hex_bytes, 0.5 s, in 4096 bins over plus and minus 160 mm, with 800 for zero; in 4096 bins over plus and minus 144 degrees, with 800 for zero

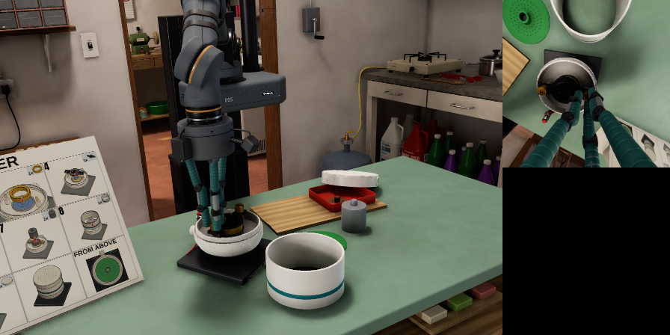R -94 395 822, 0 100 0, 34 0 -94, 16. Camera 499, -2 33 94, 100 6 0

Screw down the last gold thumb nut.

8028008017FE7FEB16EDE
